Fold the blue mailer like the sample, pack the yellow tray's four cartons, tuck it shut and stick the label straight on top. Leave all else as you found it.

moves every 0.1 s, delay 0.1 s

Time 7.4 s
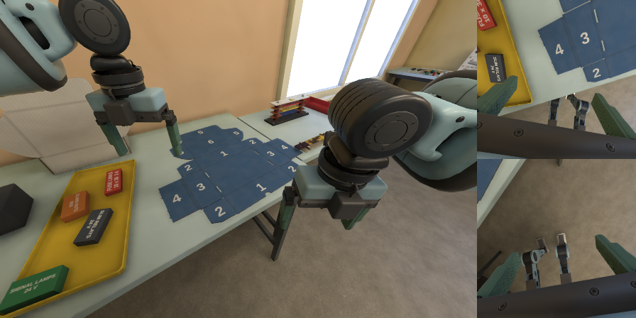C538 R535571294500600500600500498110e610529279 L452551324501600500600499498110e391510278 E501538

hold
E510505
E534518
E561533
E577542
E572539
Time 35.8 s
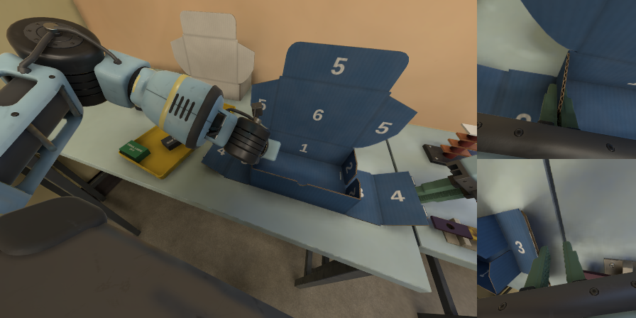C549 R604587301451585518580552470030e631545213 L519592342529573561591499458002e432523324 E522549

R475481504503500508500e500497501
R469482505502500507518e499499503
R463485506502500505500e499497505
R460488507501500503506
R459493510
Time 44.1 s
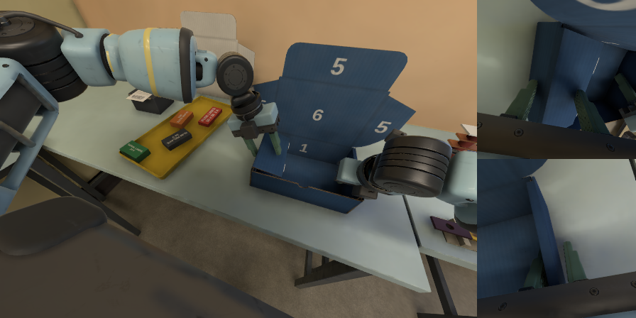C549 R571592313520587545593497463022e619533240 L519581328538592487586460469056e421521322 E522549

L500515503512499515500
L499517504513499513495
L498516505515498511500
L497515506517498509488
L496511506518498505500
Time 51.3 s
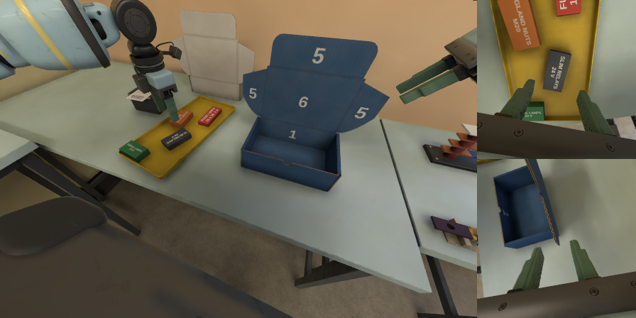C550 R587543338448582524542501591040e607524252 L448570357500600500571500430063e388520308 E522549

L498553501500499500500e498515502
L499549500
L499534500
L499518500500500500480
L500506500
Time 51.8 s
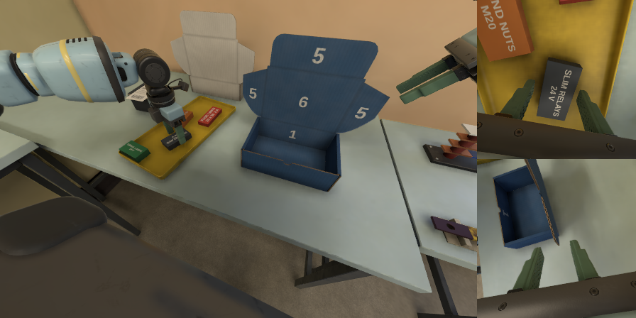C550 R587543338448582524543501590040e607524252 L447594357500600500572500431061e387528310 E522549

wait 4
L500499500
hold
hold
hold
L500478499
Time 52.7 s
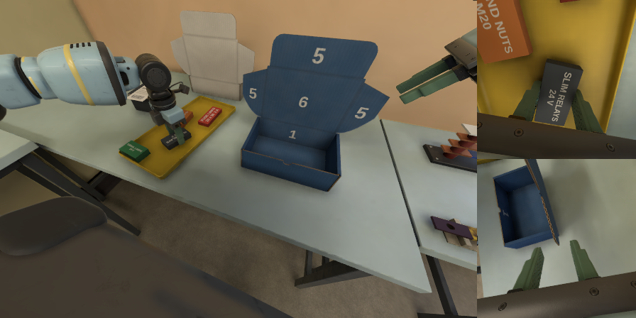C550 R587543338448582524543501590040e607524252 L447595357500600500572500431044e387528310 E522549

L502457499
L509450497501499500500e505479499
L520456495500497500500
L539470491500495500500
L555486488500494500500
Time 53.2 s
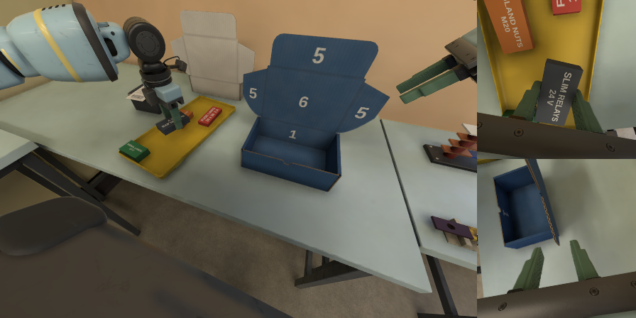C550 R587543338448582524543501590040e607524252 L453574356500600500574500433044e392519311 E522549

L563496486500494500500e544488519
R501500500 L565499486500493500500e548488517
L564500485500493500500e549490514
L564499485500493500500e551492511
L564498485500493500500e555493508
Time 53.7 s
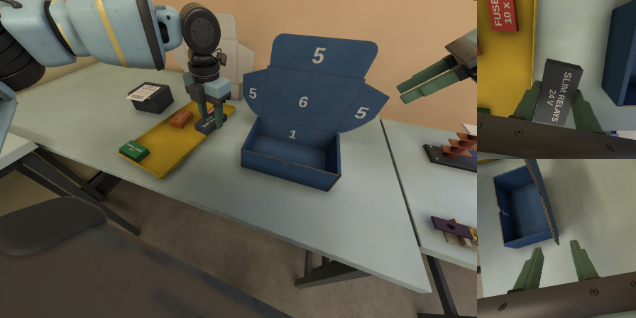C550 R587543338448582524543501590040e607524252 L487572347500600500582500443044e419513319 E522549

L564499485500493499500e556494504
L564499484500493499500
L563498485501493500500
L564498485501493500500
L565499485500493499500e562502486
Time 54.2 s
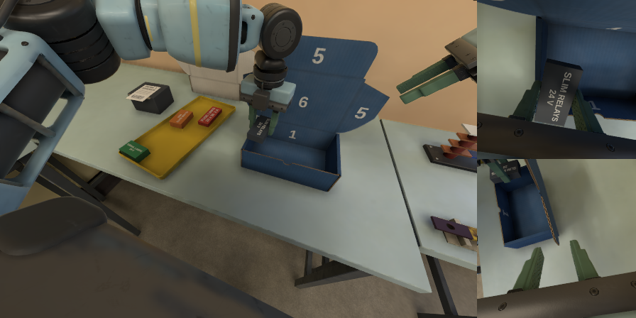C550 R587543338448582524543501590040e607524252 L519571339499600500588501453044e444512320 E522549

L564499485500493499500
L559498486501493499500
L536499491
L512500498
hold
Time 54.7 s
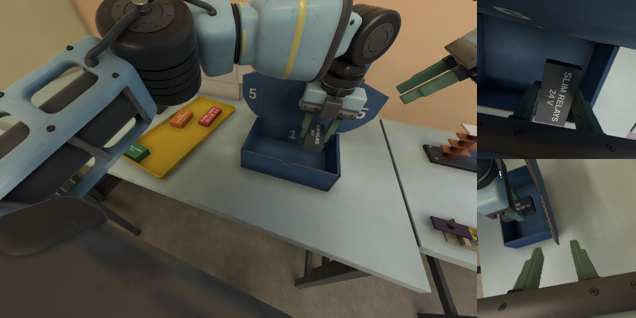C550 R587543338448582524543501590040e607524252 L549571331500600500593500464044e474516310 E522549

hold
L500500500500500500500
hold
L500511501
L500530501
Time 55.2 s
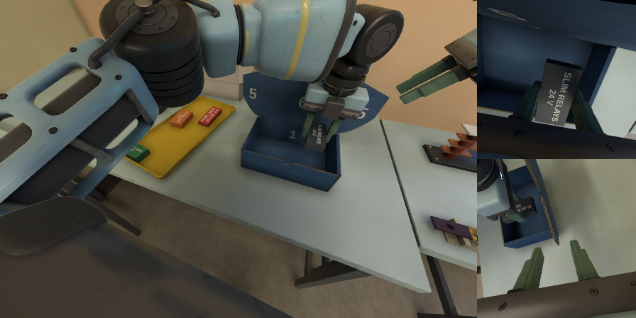C550 R587543338448582524543501590040e607524252 L549571332500600500593500464044e475517311 E522549

L500545500e500518505
L500549500
L500540500
L500526500
L500513501
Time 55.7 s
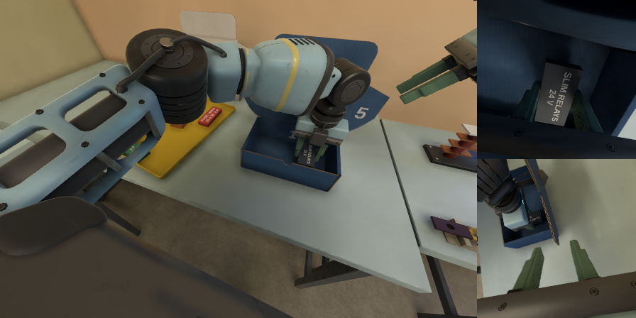C550 R587543338448582524543501590040e607524252 L549593332500600500593500464044e475527313 E522549

hold
hold
hold
L500499500500500500513
hold
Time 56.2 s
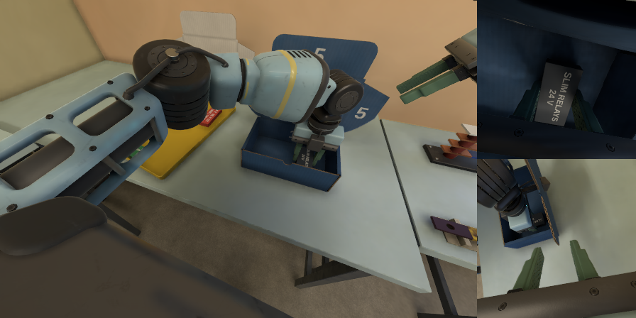C550 R587543338448582524543501590040e607524252 L550595332500600500593500464044e475528313 E522549

hold
L500496500
L500478499
L499458499e499477497
L498448500e497472495
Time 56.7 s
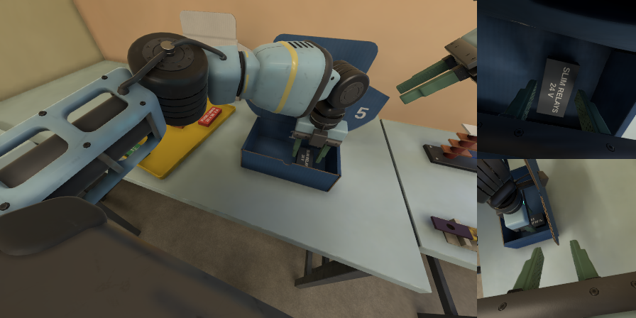C550 R587543338448582524543501590040e607524252 L549588332500600500593500464057e475526312 E522549

L492450502500500500505e494473497
L474466509
L455480517
L443492521
L441496521499501500500e445492514
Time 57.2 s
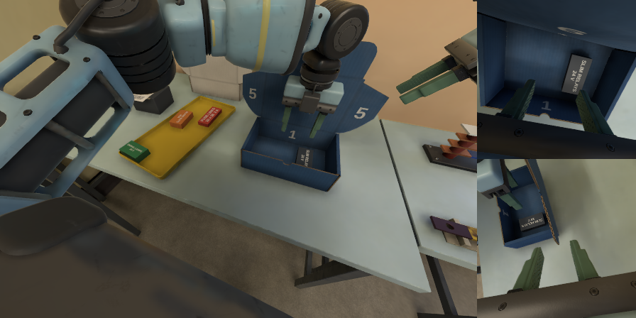C550 R587543338448582524543501590040e607524252 L536569337500600501593500464062e464513315 E522549

L441498520e447494510
L441498520500501501500e447497506
L441498521500501501500e449500503
L441498521500501500500e450501500
L441498521500501500500e453503498
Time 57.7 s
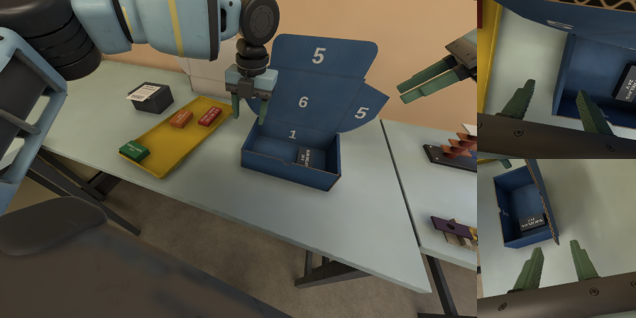C550 R587543338448582524543501590040e607524252 L503568348500600500592500462062e434511320 E522549

L442498522e455505495
L444498526499501501500e463506494
L449499531e474507496
L464502543500501501500e495508501
L480505552500501500500e518508507
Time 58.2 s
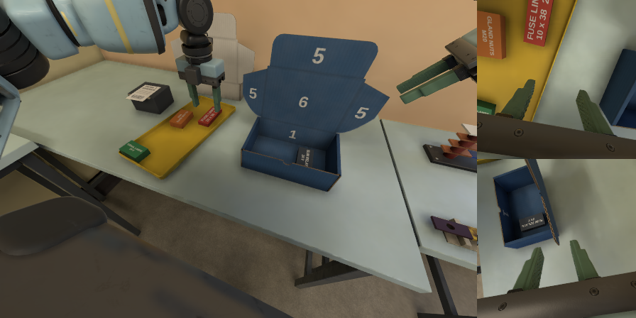C550 R587543338448582524543501590040e608524252 L474567364500600500592500460062e412514318 E522549

L493506548
L500504541
L504503537501501501500
L504503527
L503502513
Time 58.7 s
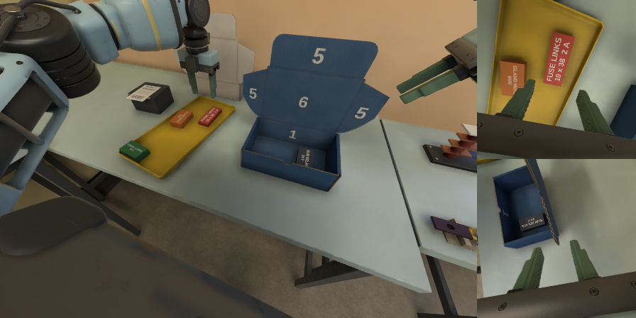C550 R587543338448582524543501590040e607524252 L471569387500600499591500459062e428519322 E522549

L502500503
hold
hold
hold
hold
L501501500
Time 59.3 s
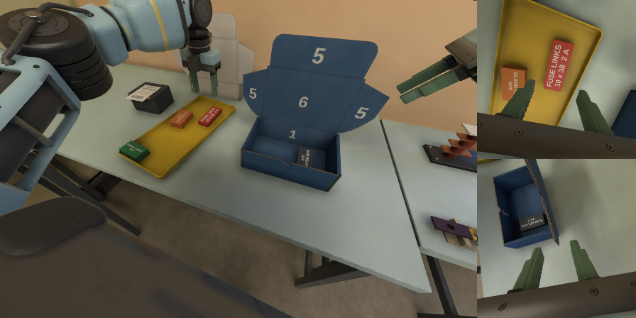C550 R587543338448582524543501590040e607524252 L472570389500600500591500459062e432520323 E522549

hold
hold
hold
L500521500
L499543501
L498554501e493521503
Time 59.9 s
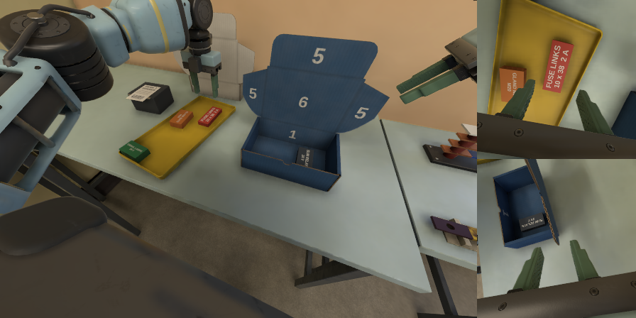C549 R587543338448582524543501590040e607524253 L472576389500600500591500459062e431525324 E522549

L499549501
L500534499
L500518499500500500480
L500506500
hold
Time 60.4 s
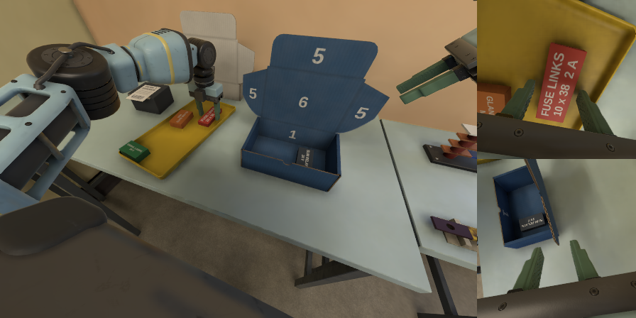C550 R587543338448582524543501590040e607524252 L472595389500600500591500459055e430532324 E522549

hold
L500499500500500499497
hold
hold
hold
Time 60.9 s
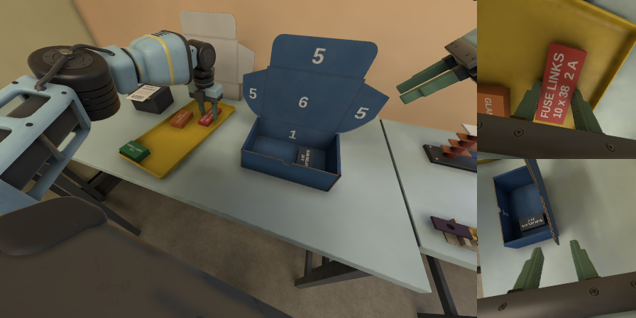C550 R587543338448582524543501590040e607524252 L472595389500600500591500459043e430532324 E522549

L500499500500500500496
L500499500500500500509
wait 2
L500480500
L500460499
L500451493
L499456485e486474494
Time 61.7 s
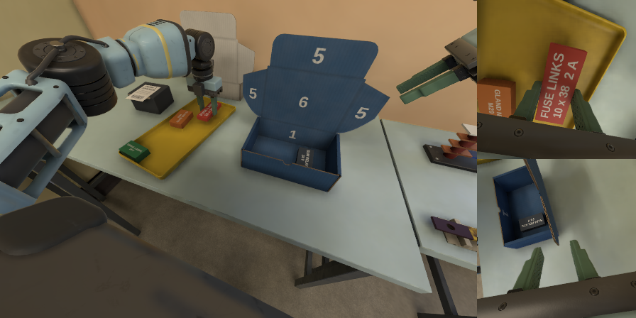C550 R587543338448582524543501590040e607524252 L472584388501600500591499459043e428525324 E522549

L498469473e473475492
L497484462500499501500
L502492455
L512496449499499500500
L526497449499499499500
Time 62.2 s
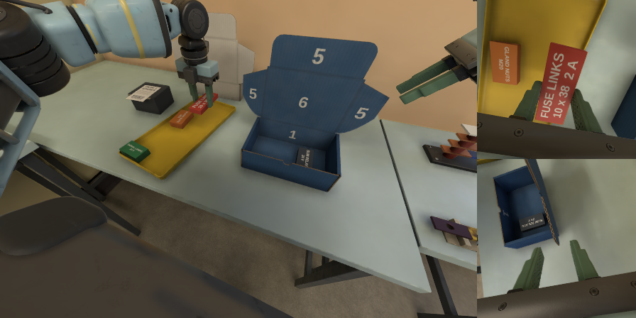C550 R587543338448582524543501590040e608524252 L471572373500600501591501460043e415517320 E522549

L542498459499498500500e513490500
L553499469e533491505
L559501475500499500500e542494506
L559501477500499499500e544495504
L558500477500499499500e547496502
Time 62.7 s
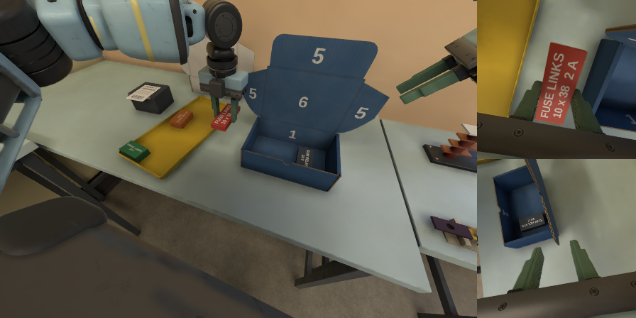C550 R587543338448582524543501590040e607524252 L497571350499600500593501462043e428512320 E522549

L559499478e549498499
L559500478500499500500e553500496
L549500481e545500494
L527500489
hold
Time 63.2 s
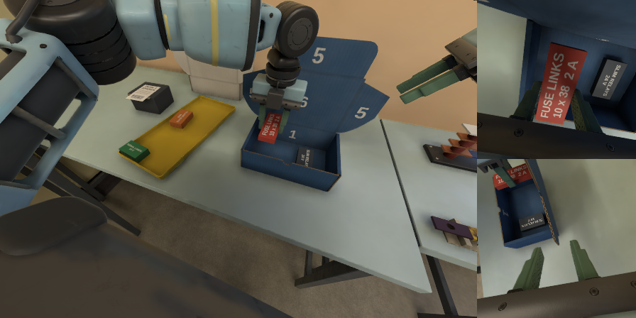C550 R587543338448582524543501590040e607524252 L524571340499600500593501464043e449512319 E522549

hold
hold
hold
L500518500
L499537501
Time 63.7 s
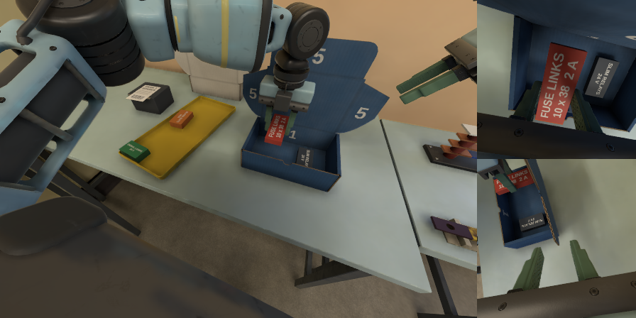C550 R587543338448582524543501590040e607524252 L526571339500600500593500464043e451512319 E522549

L499546501
L500543501e501518504
L500532500
L500518500
L500507500
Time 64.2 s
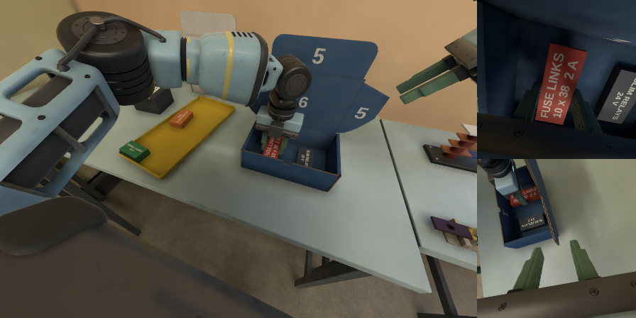C550 R587543338448582524543501590040e607524252 L526592339500600500593500464043e452523321 E522549

L500502500
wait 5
L499499500
hold
hold
hold
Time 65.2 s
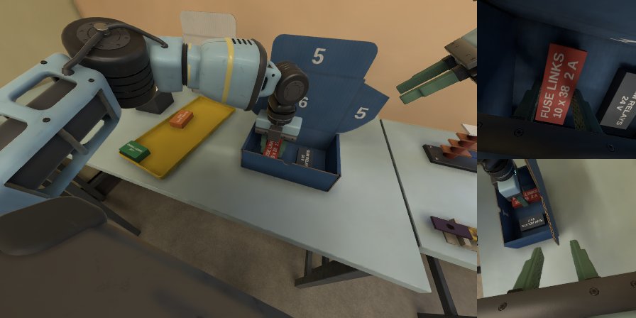C550 R587543338448582524543501590040e607524252 L525593339500600500593500464043e452523321 E522549

L501500500500499500513
L501499500
L500499500500500500500
L500496500
L500479500
L499460500
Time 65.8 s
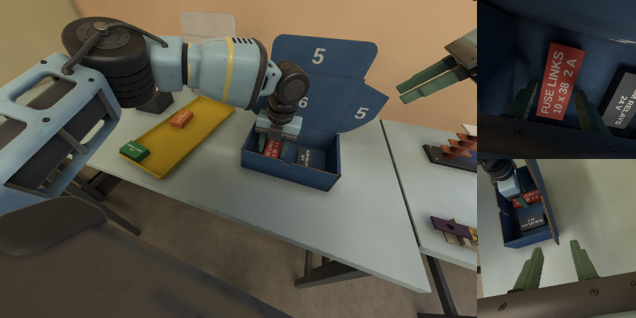C550 R587543338448582524543501590040e607524252 L526592339500600500593500464056e451521321 E522549

L497451500e495474494
L492454502500500500512
L475467509
L457483517
L446492521e453496502
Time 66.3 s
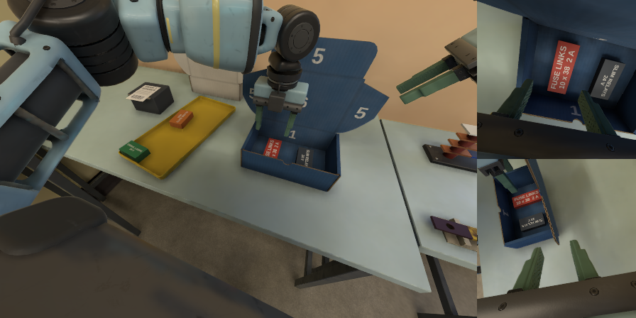C549 R587543338448582524543501590040e607524252 L518570342500600500593500464068e441512320 E522549

L445496521500499500500e453498500
L445497520e454501498
L445497521e456504496
L444497522e459504494
L445498522e463504493
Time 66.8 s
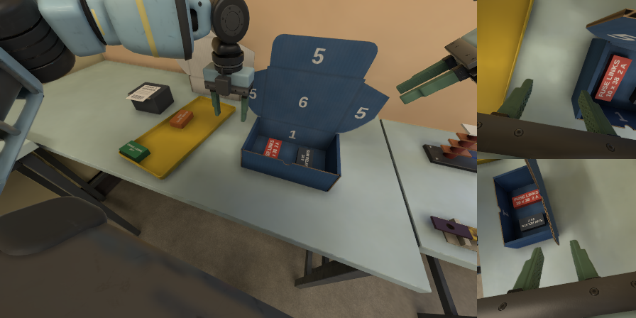C550 R587543338448582524543501590040e607524252 L491568353500600500594500465068e421512319 E522549

L446499524499499500500e467507493
L447500527e473506493
L449503530
L451503532
L452505533500499501500
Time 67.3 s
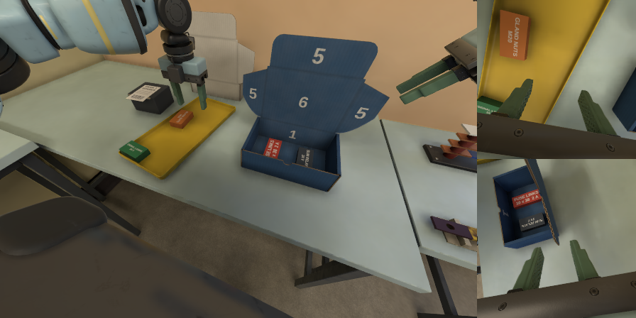C550 R587543338448582524543501590040e607524252 L459568369501600500594499466068e402517316 E522549

L455505531
L473503519
L491500507
hold
hold
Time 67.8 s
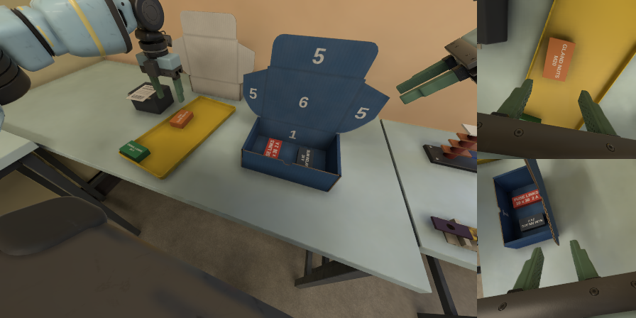C550 R587543338448582524543501590040e607524252 L444569380500600500594500466068e401519316 E522549

hold
hold
L500522500e498504500
L499544501
L498553501
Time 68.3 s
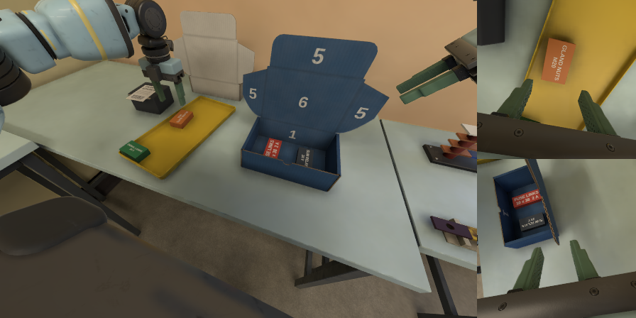C549 R587543338448582524543501590040e607524253 L444575380500600500594500467068e401520316 E522549

L498549501
L499535500
L500518500501500500481
L501506500
L500501500500500500500
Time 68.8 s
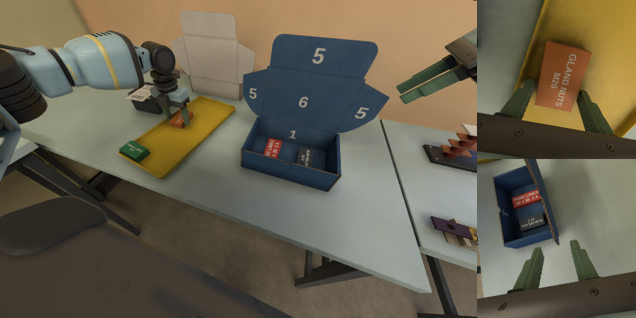C550 R587543338448582524543501590040e607524252 L444594380500600500594500467056e400529317 E522549

hold
hold
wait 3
L500481500e500490498
L501461499e500482497
L505453496e502480498
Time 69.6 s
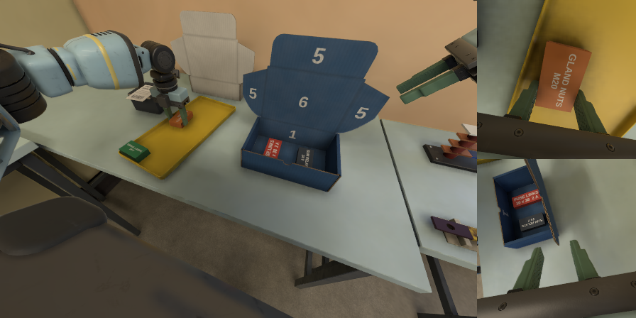C550 R587543338448582524543501590040e607524252 L444591380500600500594500467050e400527317 E522549

L511456492e503480497
L524468483
L537481474
L546491469500501500500
L549495468e514491503
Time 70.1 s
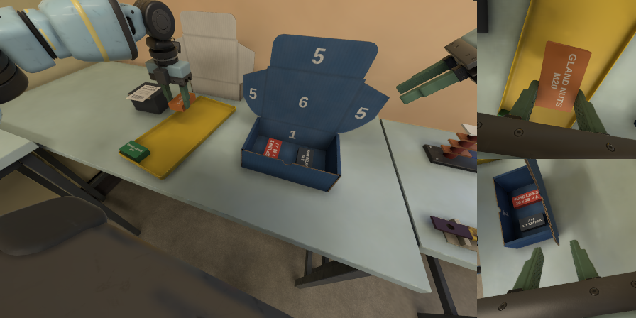C550 R587543338448582524543501590040e607524252 L454572373500600500594500467050e401518316 E522549

L550498469e520490505
L551498470e525491506
L553499472e530493507
L554499474e535493507
L554500475500501499500e537494506
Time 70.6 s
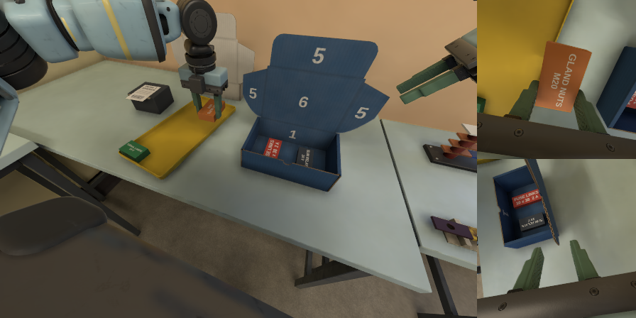C550 R587543338448582524543501590040e607524252 L484570354500600500594500466050e417513319 E522549

L554500476e541496505
L554500476500501500500e544497503
L554500476e545497500
L554500476e547497497
L550500477e544499495
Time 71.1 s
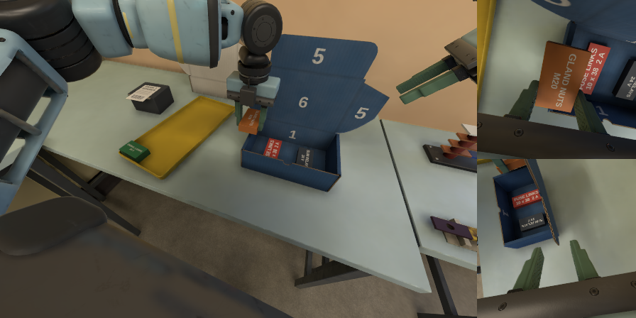C550 R587543338448582524543501590040e607524252 L513570340500600500593500464050e442511320 E522549

L531499486e527500496
L510499495
hold
hold
hold
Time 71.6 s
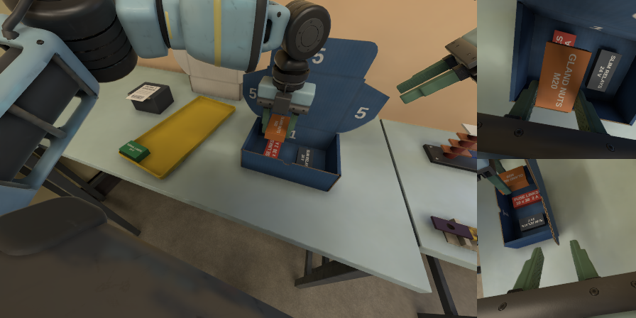C550 R587543338448582524543501590040e608524252 L524570335500600500594500465050e449511319 E522549

hold
L500517501
L500534501
L500542500e501517505
L500538500
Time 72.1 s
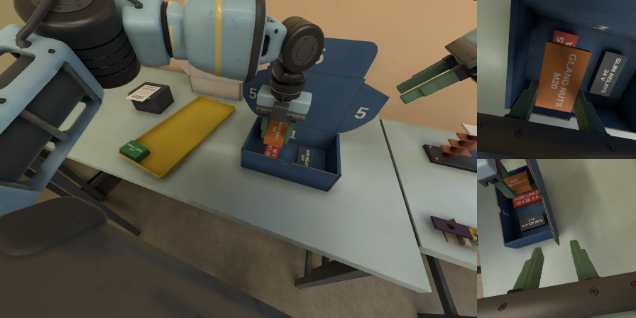C550 R587543338448582524543501590040e607524252 L524577335500600500593500464050e449515320 E522549

L500528500
L499518500
L500508500
hold
hold
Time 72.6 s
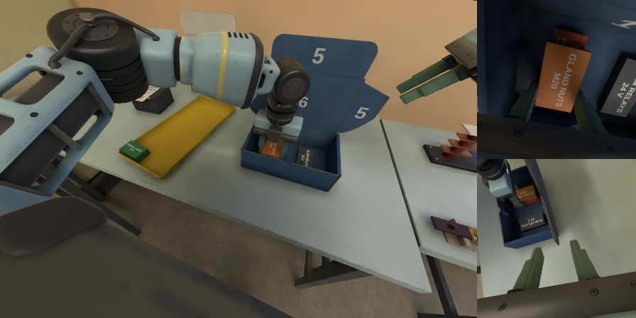C550 R587543338448582524543501590040e607524252 L524590335500600500593500465050e449521321 E522549

hold
L500499500500501500513
hold
L500499500500500500500
L500496500
L500477500
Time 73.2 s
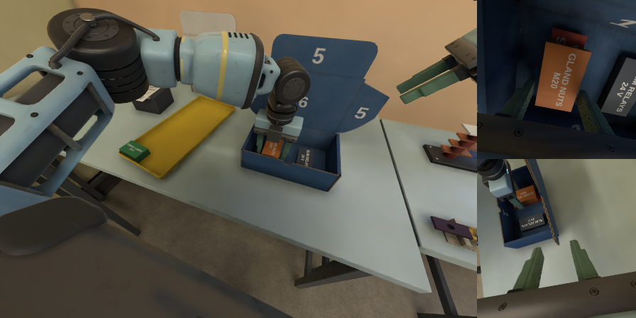C550 R587543338448582524543501590040e607524252 L524590335500600500593500464063e449521321 E522549

L498457500500499500500e496478495
L487452500500495500500e484475495
L473459501500490500500e472477496
L455477503500483500500e456484498
L441491504500478500500e444491498
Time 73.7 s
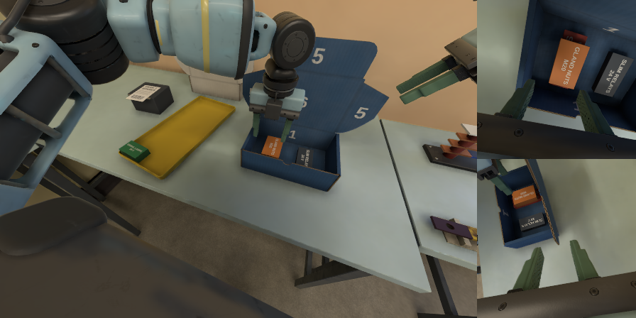C550 R587543338448582524543501590040e607524252 L516570336500600501597500474063e437509319 E522549

L435499504499476500500e439496495
L434499503499475500500e439500491
L434499503500475500500e440506488
L435499504500475500500e442514486
L435500503499475500500e444523484
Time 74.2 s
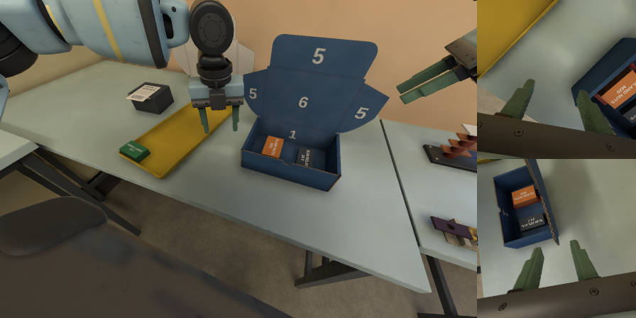C550 R587543338448582524543501590040e607524252 L481569338501600500598499520063e403511314 E522549

L434499504500475501500e445524479
L434499504500476501500e450519474
L435498503500476501500e455516471
L436499503499475500500e458523470
L435499504499475500500
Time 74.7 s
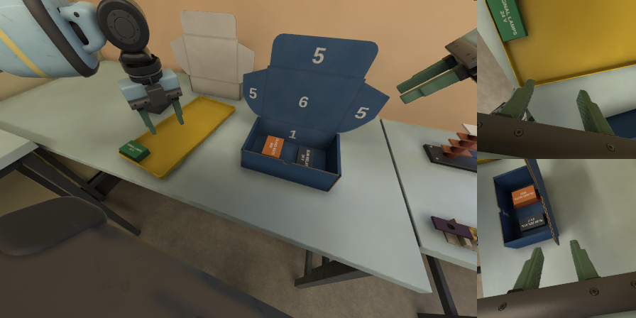C550 R587543338448582524543501590040e607524252 L445568340500600500578499562063e376523300 E522549

L434500504500475501500
L440499503500477501500
L462499501500486501500
L487499501
hold
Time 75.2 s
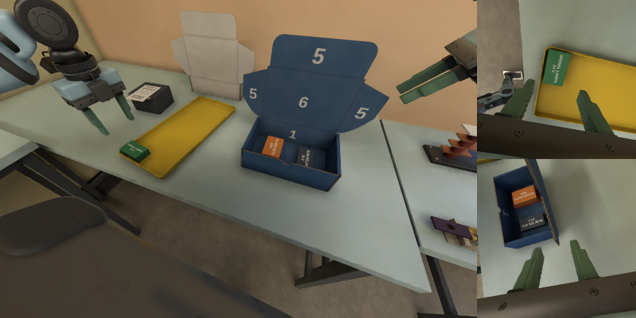C550 R588543338448582524543501590040e608524252 L417568342500600500551500586063e365531288 E522549

hold
L500500500500500500500
hold
L500511500
L500532500
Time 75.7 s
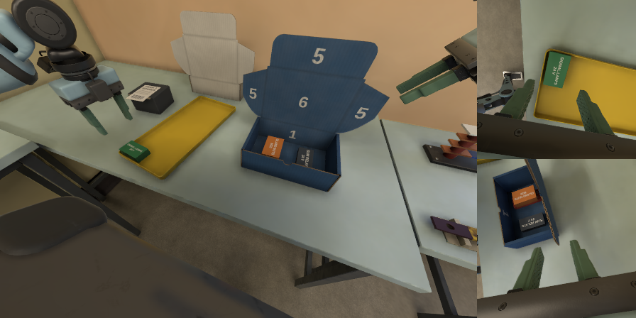C550 R587543338448582524543501590040e608524252 L417567342500600500551500586063e365531289 E522549

L499548500
L498552500
L499542499
L499525499
L500512500500500500482
